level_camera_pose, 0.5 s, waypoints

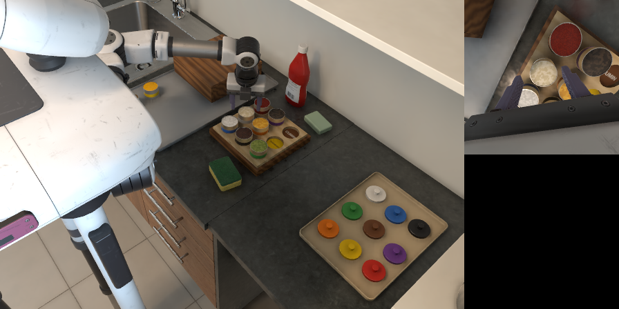R 50 862 974, 2 99 16, 99 0 -10, 68. Base. Camera 951, 1 75 67, 100 -1 0
R513716493502599516599500490068 B500500500

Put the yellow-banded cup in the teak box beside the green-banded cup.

R492708503502599516599500490068
